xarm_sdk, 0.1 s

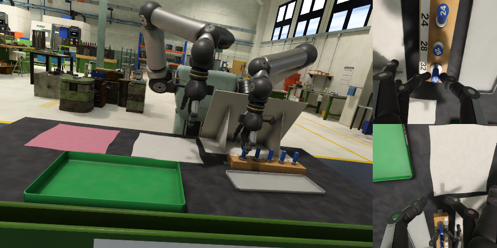R 510 -121 1034, -11 0 -99, -99 0 11, 30, tips 0 -25 145, 23 103 129, 0 23 147, -23 103 129. L 486 111 946, -5 0 -100, 100 1 -5, 16, tips 0 18 144, 23 -79 145, 0 -16 146, -23 -78 145. Base. Camera 1283 -252 1231, -95 15 -26, 11 98 15
right.set_servo_cartesian([509.7, -121.4, 1034.1, 173.9, -0.1, -90.2])
right.set_gripper_position(200)
right.move_thumb(0.0, -24.5, 144.9)
right.move_index(23.0, 102.6, 129.2)
right.move_middle(0.0, 22.8, 146.8)
right.move_ring(-23.0, 102.6, 129.2)
left.set_servo_cartesian([486.3, 111.1, 946.3, -176.9, -0.2, 90.3])
left.set_gripper_position(109)
left.move_thumb(0.0, 18.4, 144.3)
left.move_index(23.0, -79.2, 144.9)
left.move_middle(0.0, -15.6, 146.0)
left.move_ring(-23.0, -78.0, 144.9)
base.move(0.0, 0.0, 0.0)

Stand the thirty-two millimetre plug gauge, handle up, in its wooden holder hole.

right.set_servo_cartesian([509.8, -121.1, 1033.7, 173.9, -0.1, -90.3])
right.move_thumb(0.0, -24.4, 145.0)
right.move_index(23.0, 102.8, 129.6)
right.move_middle(0.0, 22.9, 146.8)
right.move_ring(-23.0, 102.8, 129.6)
left.set_servo_cartesian([487.0, 110.4, 971.2, -176.9, -0.1, 90.3])
left.set_gripper_position(211)
left.move_thumb(0.0, 26.0, 144.2)
left.move_index(23.0, -94.7, 135.2)
left.move_middle(0.0, -22.7, 146.1)
left.move_ring(-23.0, -95.0, 135.2)
